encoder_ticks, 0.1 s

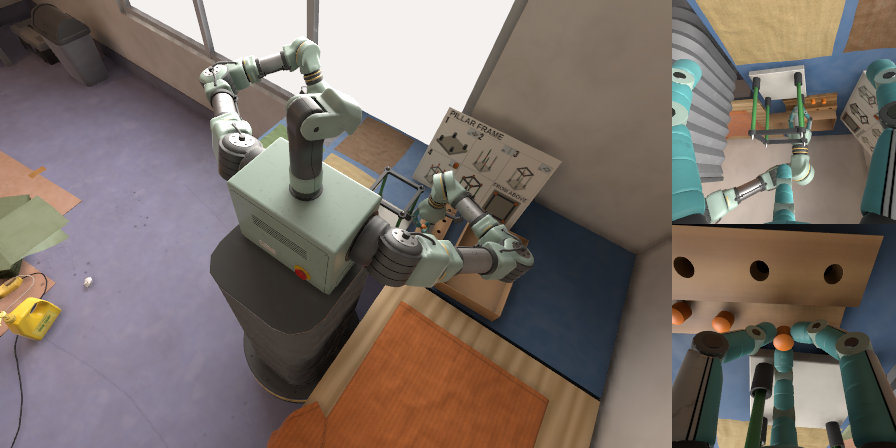R joints 61 44 -79 111 -147 107 54, 436 -209 849, 0 0 -100, -92 39 0, 15, tips 0 -16 146, 14 8 146, -12 7 145. L joints 72 58 -63 103 -101 103 31, 453 231 1051, -10 -54 -84, 93 26 -27, 142, tips 0 82 147, 71 -41 147, -71 -41 147. Torso joints 415. Base. Camera -314 -267 1875, 47 26 -85, 58 -81 7
2740,2550,1151,3314,373,3266,2665,15,0,-16,146,14,8,146,-12,7,145,2872,2714,1334,3218,902,3221,2404,142,0,82,147,71,-41,147,-71,-41,147,415,0,0,2048

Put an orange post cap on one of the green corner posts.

2749,2568,1155,3321,385,3270,2653,0,0,-14,145,11,5,145,-11,6,145,2872,2714,1334,3219,902,3221,2404,142,0,82,147,71,-41,147,-71,-41,147,415,0,0,2048
